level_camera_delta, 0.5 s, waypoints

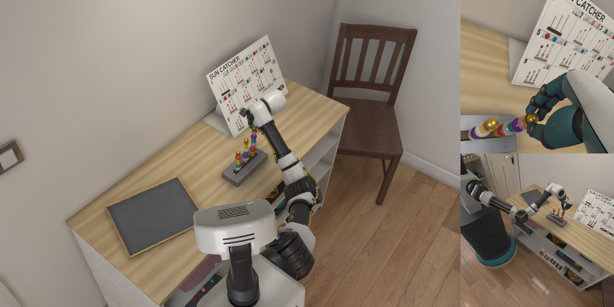R 96 1071 1176, 0 100 1, -36 -1 93, 6, tips 12 37 124, 24 58 126, 6 58 125, -10 42 56, -22 42 51. Base. Camera 2063, 0 72 70, 100 0 0

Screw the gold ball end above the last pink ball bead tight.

R500500500500547499494t509524490i497488495m499489494r500501500l500500500 B500500500
